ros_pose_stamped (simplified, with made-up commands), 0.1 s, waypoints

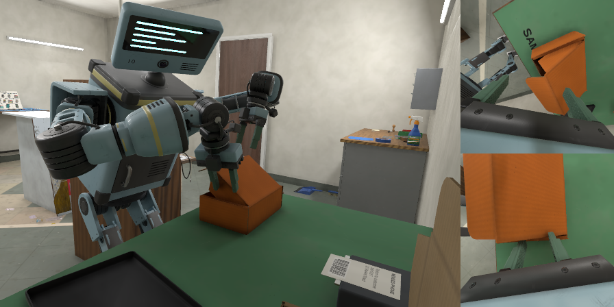R 521 -108 120, -3 38 -93, 97 23 6, 45. L 436 114 199, -8 -28 -96, 84 -53 9, 110. Base. Camera 962 -710 358, -57 80 -20, 81 59 4
right_pose: {position: {x: 0.5213, y: -0.1083, z: 0.1196}, orientation: {x: -0.605, y: -0.773, z: -0.142, w: 0.128}}
right_gripper: {position: 0.0446}
left_pose: {position: {x: 0.4363, y: 0.1141, z: 0.1985}, orientation: {x: 0.869, y: 0.474, z: -0.101, w: 0.104}}
left_gripper: {position: 0.1099}
base: {forward: 0.0000, left: 0.0000, turn_left: 0.000}

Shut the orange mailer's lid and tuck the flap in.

right_pose: {position: {x: 0.5210, y: -0.1070, z: 0.1187}, orientation: {x: -0.609, y: -0.769, z: -0.141, w: 0.131}}
right_gripper: {position: 0.0444}
left_pose: {position: {x: 0.4183, y: 0.0801, z: 0.1962}, orientation: {x: 0.920, y: 0.373, z: -0.090, w: 0.080}}
base: {forward: 0.0000, left: 0.0002, turn_left: 0.001}
